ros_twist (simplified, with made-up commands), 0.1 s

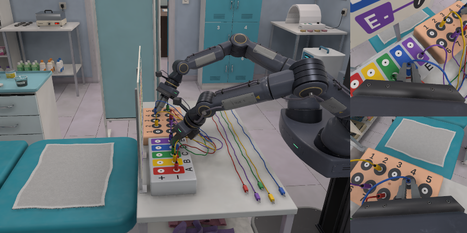R 732 -226 75, 51 28 -82, 48 -88 0, 11. L 679 106 90, 44 -38 -81, -66 -75 -1, 11. Base. Camera 765 1123 672, -8 -90 -43, -100 8 1

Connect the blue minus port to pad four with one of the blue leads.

right_twist: {linear: {x: 0.000, y: 0.000, z: 0.000}, angular: {x: 0.00, y: 0.00, z: 0.00}}
right_gripper: {position: 0.000}
left_twist: {linear: {x: 0.000, y: 0.000, z: 0.000}, angular: {x: 0.00, y: 0.00, z: 0.00}}
left_gripper: {position: 0.000}
cmd_vel: {linear: {x: 0.000, y: 0.000}, angular: {z: 0.00}}
